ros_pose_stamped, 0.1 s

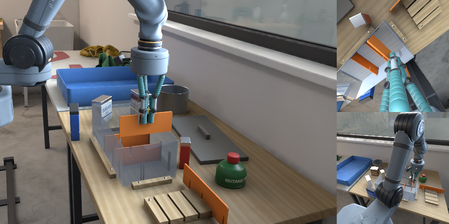R 504 -151 185, 0 1 -100, 1 -100 -1, 8. Base. Camera 162 -1048 554, 39 86 -34, 92 -40 5
pose: {position: {x: 0.5037, y: -0.1506, z: 0.1851}, orientation: {x: -1.000, y: -0.004, z: 0.002, w: 0.004}}
gripper: {position: 0.0081}
base: {forward: 0.0000, left: 0.0000, turn_left: 0.000}

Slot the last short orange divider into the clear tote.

pose: {position: {x: 0.5037, y: -0.1506, z: 0.1801}, orientation: {x: -1.000, y: -0.003, z: 0.002, w: 0.004}}
gripper: {position: 0.0003}
base: {forward: 0.0000, left: 0.0002, turn_left: 0.000}
